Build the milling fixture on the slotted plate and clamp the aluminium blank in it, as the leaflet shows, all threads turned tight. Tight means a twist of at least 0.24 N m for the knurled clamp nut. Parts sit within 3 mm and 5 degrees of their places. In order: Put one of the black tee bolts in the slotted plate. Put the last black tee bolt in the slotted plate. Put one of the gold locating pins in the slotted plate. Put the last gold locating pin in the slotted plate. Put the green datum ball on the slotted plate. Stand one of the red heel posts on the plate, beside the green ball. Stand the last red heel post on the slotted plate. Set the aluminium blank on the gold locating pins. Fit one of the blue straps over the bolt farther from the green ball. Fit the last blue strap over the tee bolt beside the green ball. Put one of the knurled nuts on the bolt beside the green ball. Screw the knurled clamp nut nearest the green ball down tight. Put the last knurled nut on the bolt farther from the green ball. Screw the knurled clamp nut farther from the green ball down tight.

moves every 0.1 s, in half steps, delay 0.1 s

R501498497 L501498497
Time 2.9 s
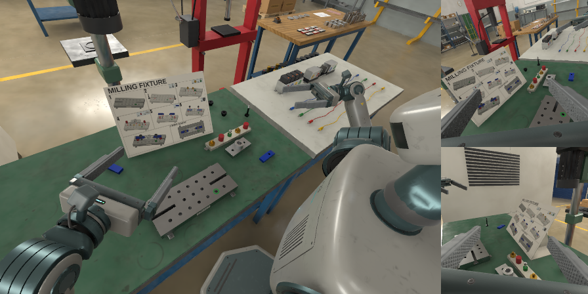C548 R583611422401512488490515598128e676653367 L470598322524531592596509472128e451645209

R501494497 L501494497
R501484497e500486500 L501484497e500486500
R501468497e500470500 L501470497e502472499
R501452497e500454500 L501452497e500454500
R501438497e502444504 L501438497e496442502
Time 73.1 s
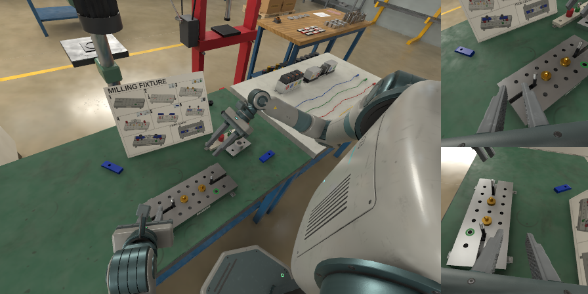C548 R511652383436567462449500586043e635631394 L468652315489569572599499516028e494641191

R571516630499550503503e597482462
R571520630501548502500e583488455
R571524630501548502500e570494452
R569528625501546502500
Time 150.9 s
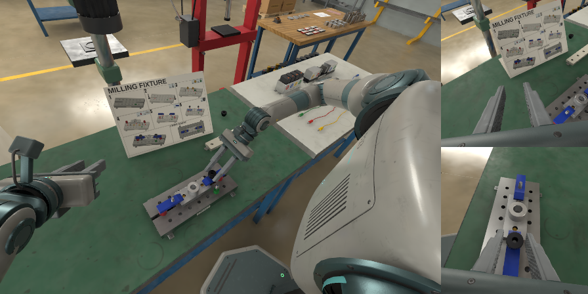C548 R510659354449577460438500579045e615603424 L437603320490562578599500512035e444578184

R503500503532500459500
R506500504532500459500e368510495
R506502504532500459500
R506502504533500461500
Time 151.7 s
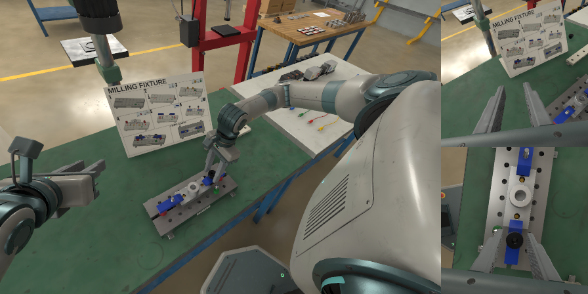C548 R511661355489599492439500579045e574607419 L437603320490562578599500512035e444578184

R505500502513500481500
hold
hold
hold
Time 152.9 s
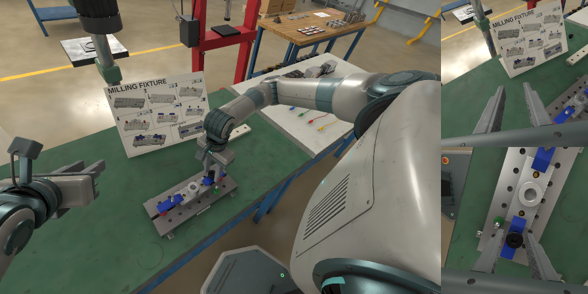C548 R511661355500600500414499551042e566601419 L437603320491562578599500512035e445578184

R503498501500364500500
R503498501500362500500
R502498499500362500500
R502498499500362500500
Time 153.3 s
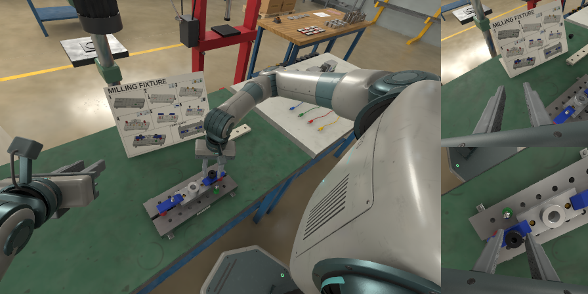C548 R511661355499600500403499476042e563594422 L437603320491562578599500512035e445578184

R502498499502362499500
R504498500502362499500
R504498498500360500500
R503498501499360498500
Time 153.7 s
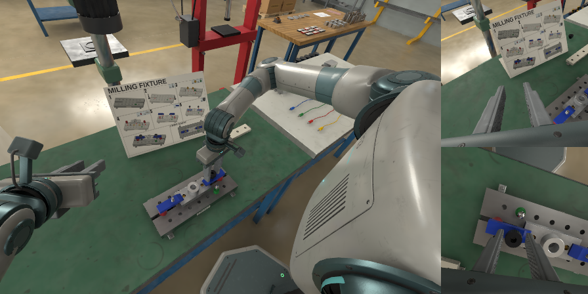C548 R511661355499600500448500415042e560587424 L437603320491562578599500512035e445578184

R503498501500362500500
R502498499500362500500
R502498499502362499500e474450505
R502498499502368499500
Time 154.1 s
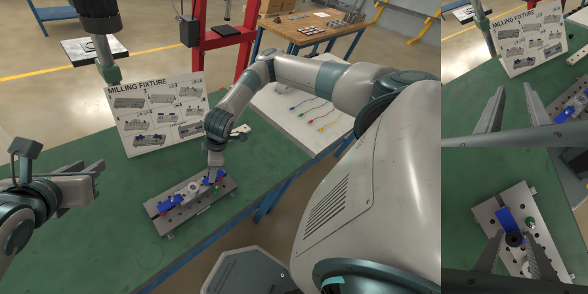C548 R511661355500600500523500403042e557580425 L437603320491562578599500512035e445578184

R503498501500404500500
R503498501500446500500
hold
hold
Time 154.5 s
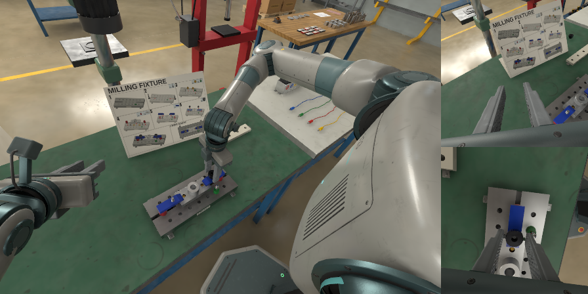C548 R511661355500600500561500421042e555575425 L437603320491562578599500512035e444578184

hold
R502500499500500500460
R502500499500500500460
R502500499500500500460
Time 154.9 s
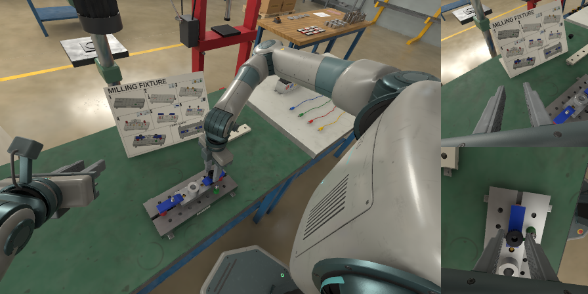C548 R511661355500600500562500421031e555575425 L437603320491562578599500512035e444578184

hold
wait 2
R504502498500508500500
R504502498500546500500
R503502501500590500500
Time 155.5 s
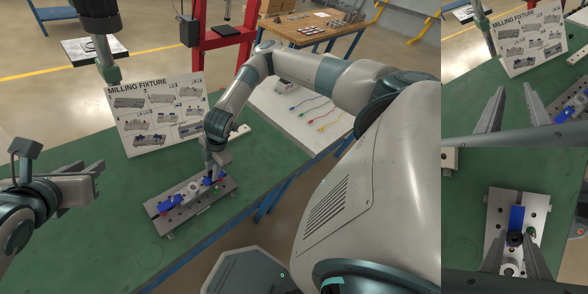C548 R511661355500600500556500417031e555576425 L437603320491562578599500512035e444578184

R503502501498624501500
R503502501498638501500
R504502498498644501500
R504502498498646501500
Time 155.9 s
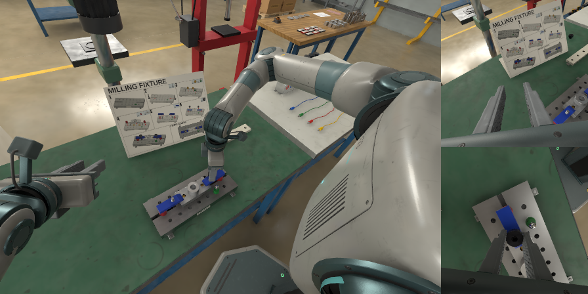C548 R511661355500600501488501401031e558583425 L437603320491562578599500512035e444578184

R504502498498646501500
R504502498498646501500
R503502497498646501500
R503502497498646501500
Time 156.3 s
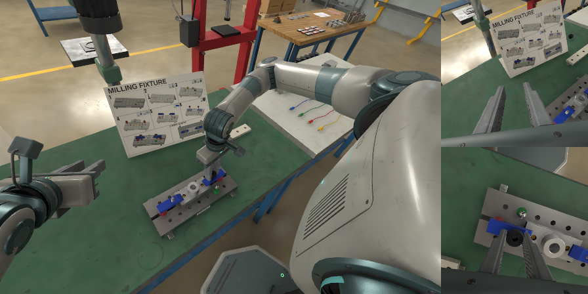C548 R511661355500600501420501441031e561590423 L437603320491562578599500512035e444578184

R501502497498646501500
R501502497498646501500
R501502497499646503500
R501502497499646503500
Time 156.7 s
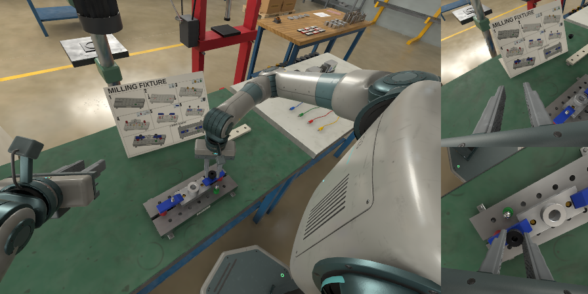C548 R512661355501600501402501518031e564598421 L437603320491562578599500512035e444578184

R500502496499646503500
R500502496499646503500e519546478
R498502496499646503500
R499502498499646503500
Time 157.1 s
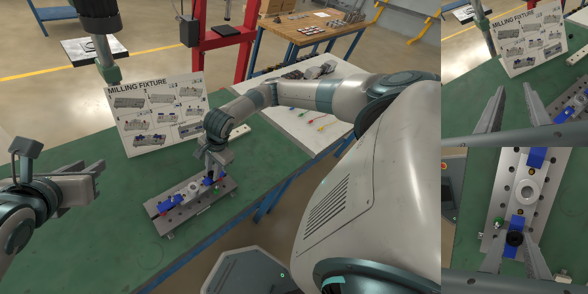C548 R512661355501600501446500584031e567606417 L437603320491562578599500512035e445578184

R499502498499646503500
R499502498499648503500
R499502498499648503500
R497502499499646503500
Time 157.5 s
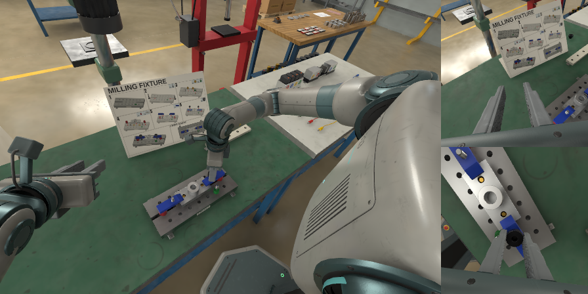C548 R512661355500600501524499597031e570614412 L437603320491562578599500512035e445578184

R497502499499646503500
R497502499499646503500
R500502500499646503500e515548460
R500502500499646503500e509530476
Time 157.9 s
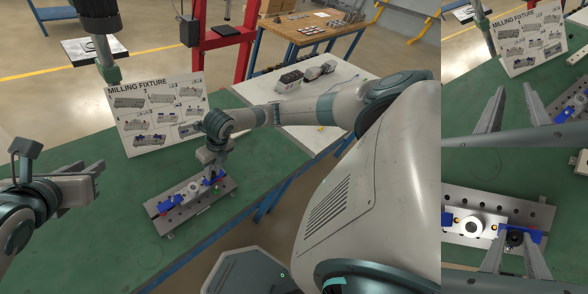C548 R512661355500600501587499549031e573624405 L437603320491562578599500512035e444578184

R500502500499646503500e507514490
R500502500499640503500e503506497
R500502500498602501500
R500502500498558501500
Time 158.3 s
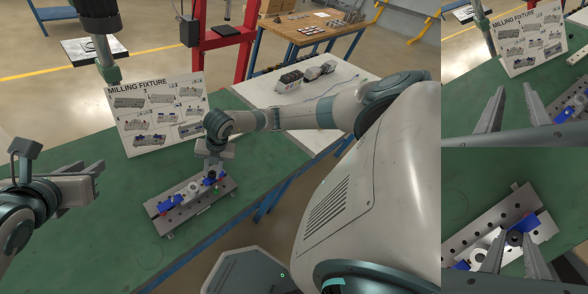C548 R511661355500600501597500476031e573625403 L437603320491562578599500512035e444578184

hold
hold
hold
hold
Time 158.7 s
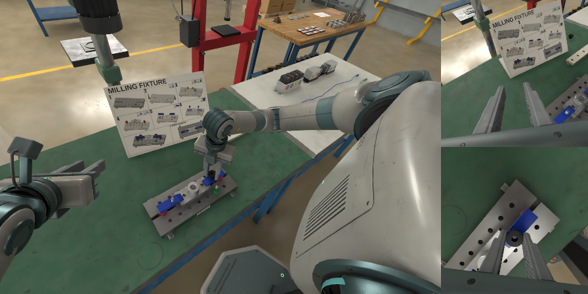C548 R511661355501600500594500466031e573626403 L437603320491562578599500512035e444578184

R503502501501500502512
hold
hold
hold
R502498499498476501500e493464532
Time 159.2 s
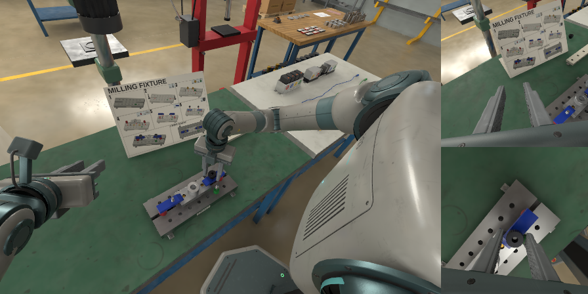C548 R511662355500600501594500466043e573626403 L437603320491562578599500512035e444578184

R499498498500434500500e473408574
R500498500500394500500e457358602
R503498503500372500500e458360590
R506498504499362498500
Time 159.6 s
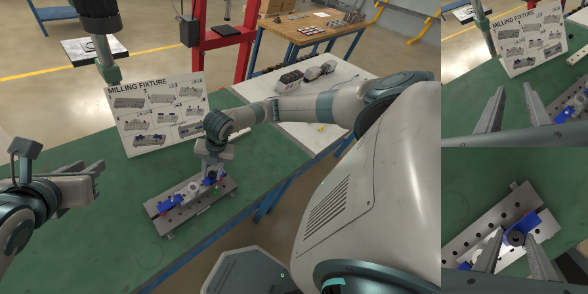C548 R511662355500600501600500504043e568609415 L437603320490562578599500512035e444578184

R507498501499358498500
R504498500499358498500
R503498501500358500500e483448521
R503498501498358501500
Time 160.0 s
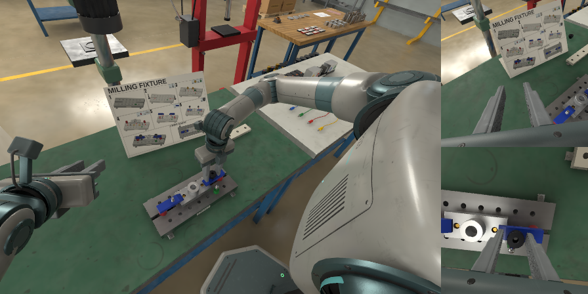C548 R511662355500600501567499574043e564598420 L437603320491562578599500512035e444578184

R503498501500358500500
R503498501499358498500
R502498499500360500500
R502498499500362500500
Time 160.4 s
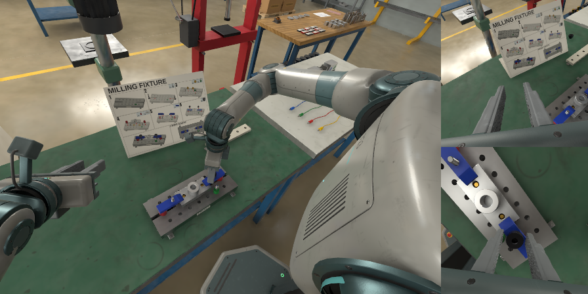C548 R511662355500600501494499600043e562591423 L437603320491562578599500512035e445578184

R504500498500362500500
R503498501500360500500
R502498499500358500500
R503498501500358500500
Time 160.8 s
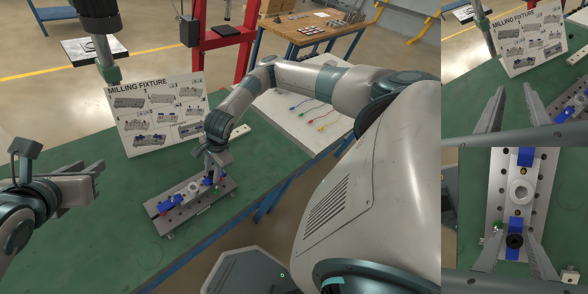C548 R511662355500600500425499566043e559585424 L437603320491562578599500512035e445578184

R502498499500358500500
R502498499500358500500
R502498499502358499500
R503498501502358499500e474452501
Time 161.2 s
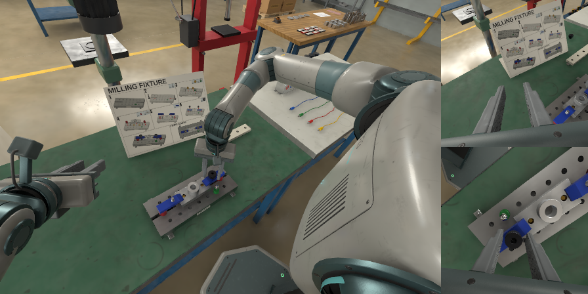C548 R511662355499600500400499492043e556578425 L437603320491562578599500512035e445578184

R503498501502358499500
R504498500500358500500
R504498498499358498500
R504500498499358498500
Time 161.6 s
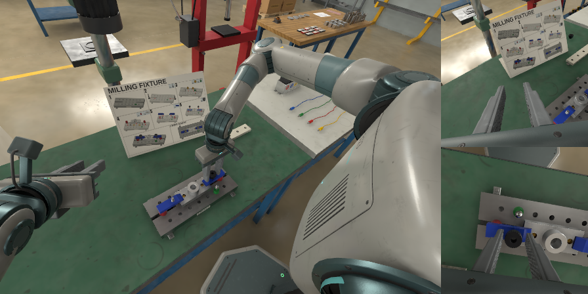C548 R511662355499600500437500422043e553571425 L437603320491562578599500512035e444578184

R503500501502356499500e473454495
R503500501500378500500
R503498501500420500500
R502498499500460500500
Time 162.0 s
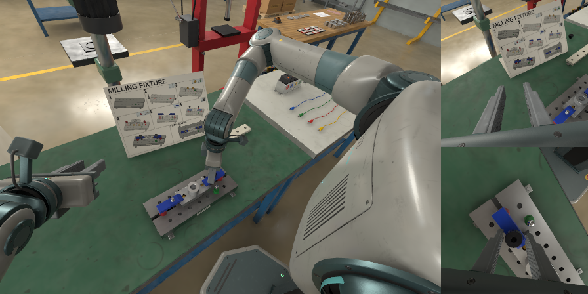C548 R511662355500600500507500400043e549565425 L437603320491562578599500512035e444578184

R503498501
hold
hold
R503498501500502500460
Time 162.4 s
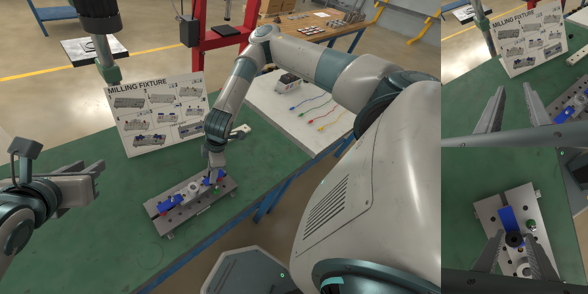C548 R511662355500600500518500402043e549564425 L437603320491562578599500512035e444578184

R502498499500502500460
R502498499500500500466
hold
R502498499500520500500
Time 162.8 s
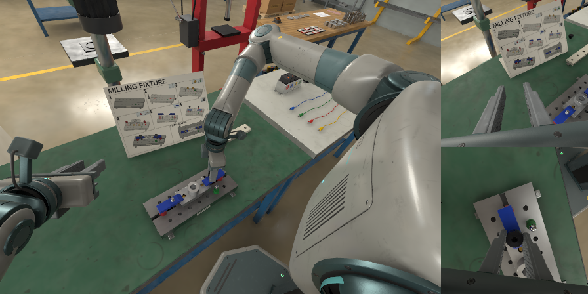C548 R511662355500600500518500402031e549564425 L437603320491562578599500512035e444578184

R502498499500560500500
R502498499500600500500
R502500499499624503500e519536502
R504498498499632503500
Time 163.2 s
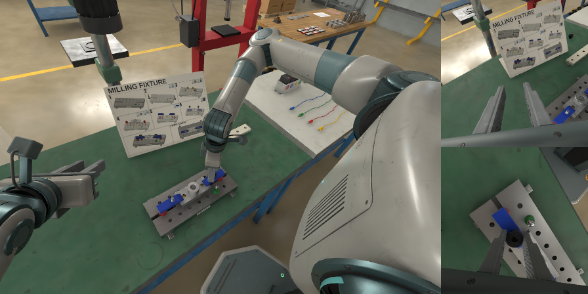C548 R511662355500600501474501404031e551568425 L437603320491562578599500512035e444578184

R504500498499636503500
R504500498498638501500
R502500499498638501500
R501500497498638501500
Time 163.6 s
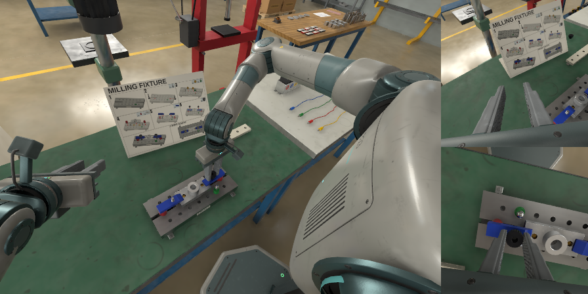C548 R511662355500600501414501449031e554575425 L437603320491562578599500512035e445578184

R501500497498636501500e522542499
R501500497499636503500
R501500497499638503500
R501500497499638503500e520540495
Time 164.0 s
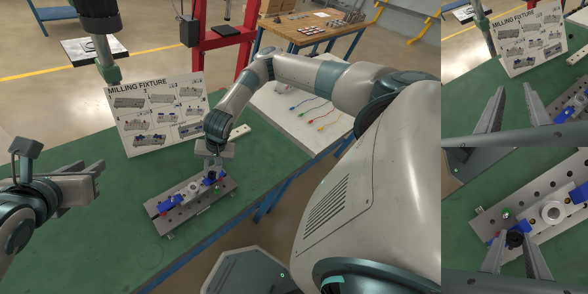C548 R511662355501600501403500524031e557582424 L437603320491562578599500512035e445578184

R501500497497638503500
R501500497499638503500
R501500497499638503500
R499500498499638503500
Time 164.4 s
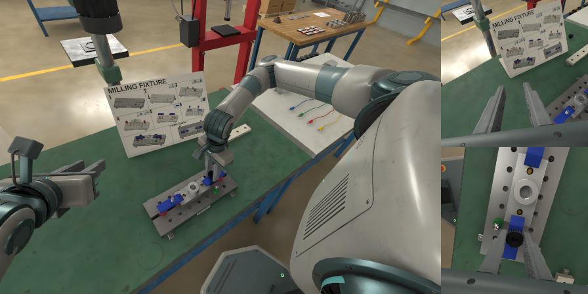C548 R512662355500600501448499585031e561589423 L437603320491562578599500512035e445578184

R499500498499636503500e519542489
R499500498499636503500
R499500498498638501500
R499500498498638501500
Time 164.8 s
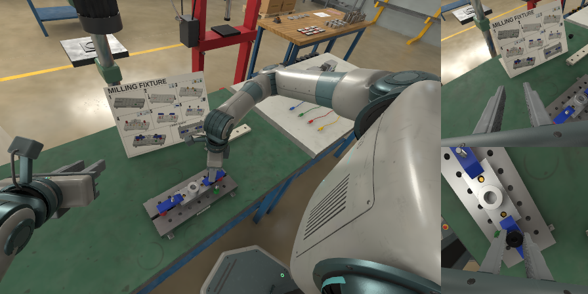C548 R512662355500600501522499598031e564596421 L437603320491562578599500512035e445578184

R499500498499638503500e519544484
R499500498499638503500
R499500498499638503500
R499500498499638503500
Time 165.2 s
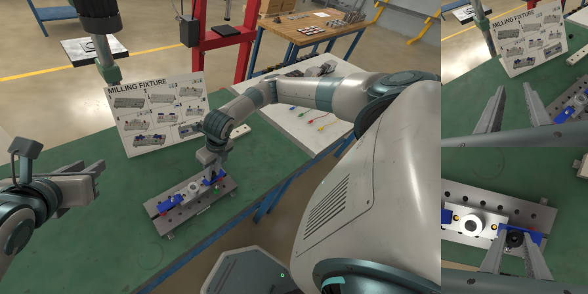C548 R512662355501600501584499554031e566604418 L437603320491562578599500512035e445578184

R499500498499636503500
R499500498499636503500e517546475
R499500498499636503500
R500500500499618503500
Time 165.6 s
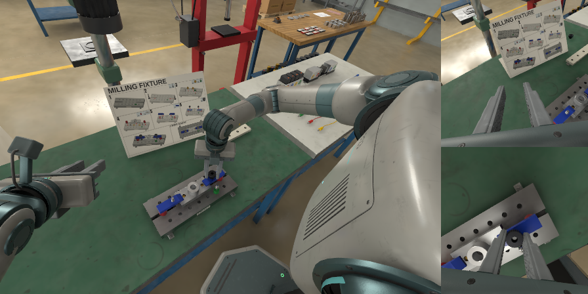C548 R511662355501600500598500480031e569612414 L437603320491562578599500512035e444578184

R500498500499578503500
hold
hold
hold
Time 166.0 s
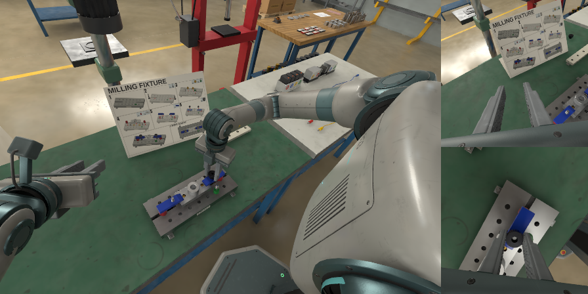C548 R511662355500600500586500449031e571615412 L437603320491562578599500512035e444578184

hold
R502498499501500502512
hold
hold
hold
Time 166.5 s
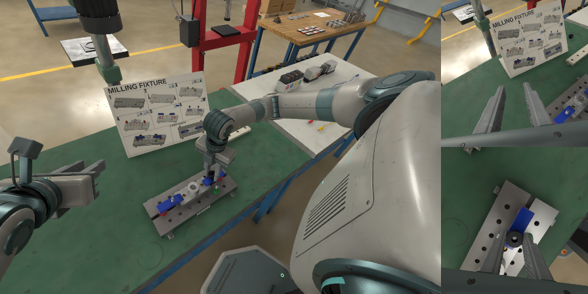C548 R511662355500600500586500448031e571616412 L437603320491562578599500512035e444578184

hold
hold
R502500499500496500500
R502500499500460500500
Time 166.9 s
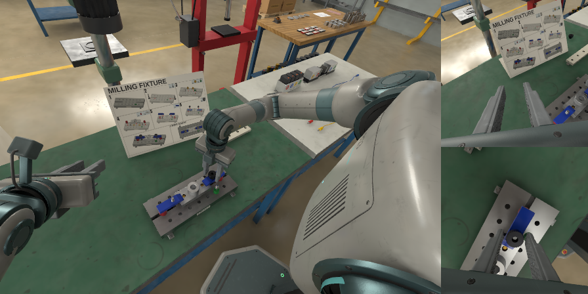C548 R511662355500600500586500449043e571615412 L437603320491562578599500512035e444578184

R502500499500414500500
R503498501500378500500
R503498501500362500500
R503498501500358500500e482442533
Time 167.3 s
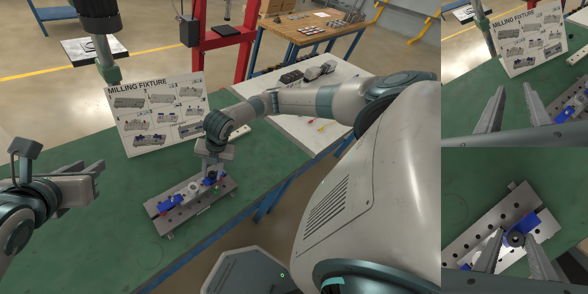C548 R511662355500600501600500503043e569610415 L437603320491562578599500512035e444578184

R503498501500356500500
R503498501500354500500
R504498498500354500500
R502498499500354500500
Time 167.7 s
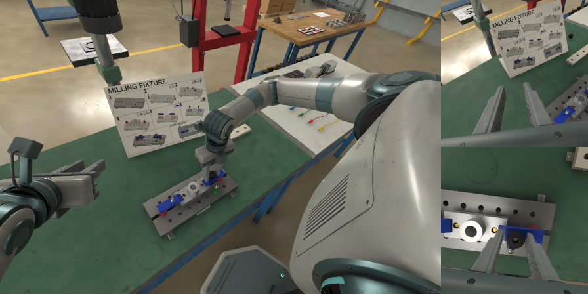C548 R511662355500600501566500575043e566601419 L437603320491562578599500512035e444578184

R502498499500356500500
R503498501499356498500e480448518
R503498501499356498500
R503498501500354500500
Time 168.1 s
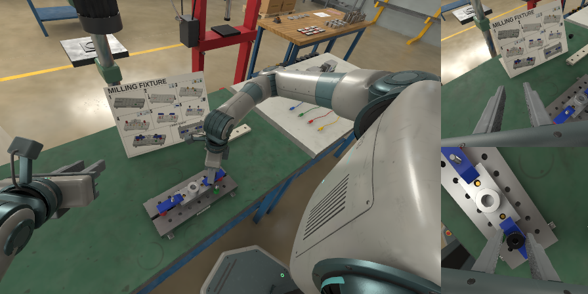C548 R511662355500600501490499600043e562593422 L437603320491562578599500512035e445578184

R503498501500354500500
R504498498500354500500e479452512
R502498499500354500500
R502498499500354500500
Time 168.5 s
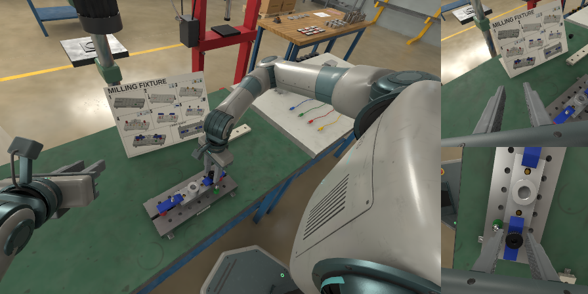C548 R511662355500600500420499560043e559586424 L437603320491562578599500512035e444578184

R503498501500354500500
R503498501500356500500e478450504
R504498500500356500500
R502498499500356500500
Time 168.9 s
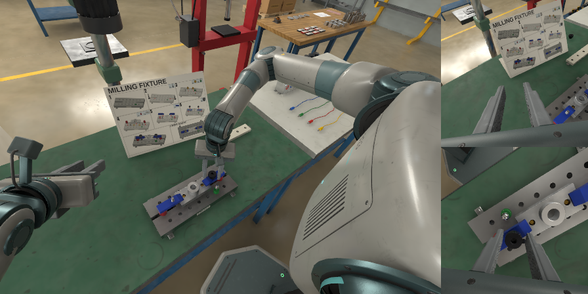C548 R511662355499600500401499483043e556578425 L437603320491562578599500512035e444578184

R502498499500354500500
R502498499502354499500
R503498501502354499500
R502498499502354499500e472450496
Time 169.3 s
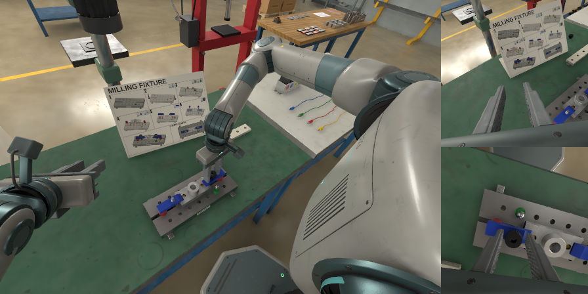C548 R511662355499600500446500416043e553571425 L437603320491562578599500512035e444578184

R503498501500354500500
R503498501500354500500
R504498500500360500500
R503498501502396499500
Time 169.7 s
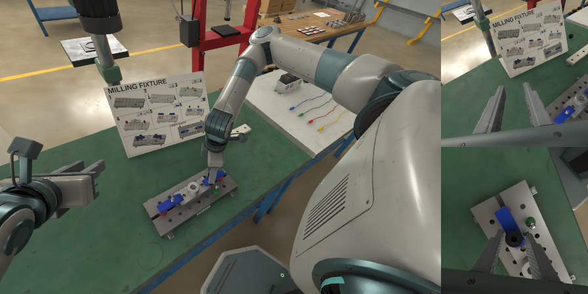C548 R511662355499600500524500403043e549563425 L437603320491562578599500512035e445578184

hold
R502500499500476500500
hold
hold
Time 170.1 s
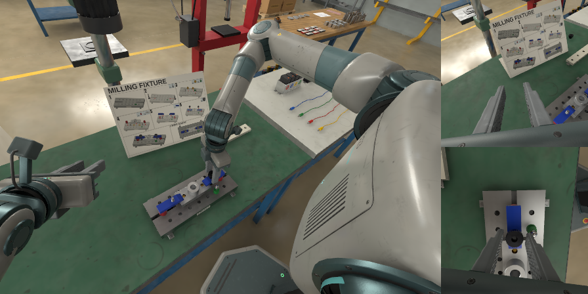C548 R511662355500600500548500412043e547561424 L437603320491562578599500512035e445578184

R503498501500500500460
R503498501500500500460
R503498501500500500469
hold
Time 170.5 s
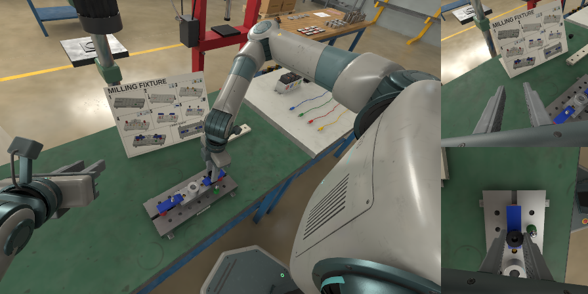C548 R511662355500600500549500413031e548561424 L437603320491562578599500512035e445578184

R503498501500506500500
R502498499500542500500
R502498499500584500500e510524502
R502498499500618500500
R504498500500634500500
